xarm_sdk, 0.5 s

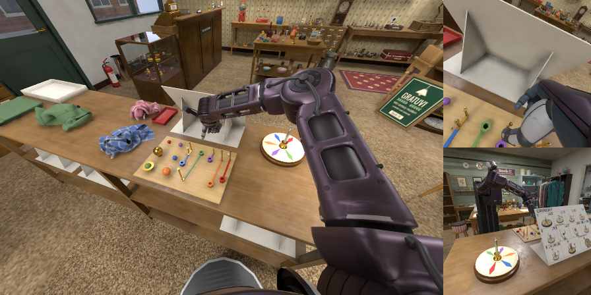R 614 -33 160, 4 32 -95, 81 -57 -16, 22, tips 13 15 104, 13 63 105, 5 37 62, -9 34 55, -18 33 50. Base. Head -10 47. Camera 129 -15 590, 67 -12 -73, -17 -98 0
arm.set_servo_cartesian([614.4, -33.1, 159.9, -170.6, -16.1, 52.3])
arm.set_gripper_position(232)
arm.move_thumb(12.9, 15.5, 104.2)
arm.move_index(13.1, 63.3, 104.7)
arm.move_middle(5.5, 37.0, 62.4)
arm.move_ring(-8.5, 33.8, 55.4)
arm.move_little(-18.0, 32.8, 50.3)
base.move(0.0, 0.0, 0.0)
head.move(-10.0, 47.0)

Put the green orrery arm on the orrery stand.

arm.set_servo_cartesian([614.8, -24.3, 64.8, -170.6, -16.9, 53.0])
arm.set_gripper_position(233)
arm.move_thumb(13.0, 15.3, 104.2)
arm.move_middle(5.5, 37.0, 62.5)
arm.move_ring(-8.8, 33.9, 55.3)
arm.move_little(-17.5, 32.8, 50.7)
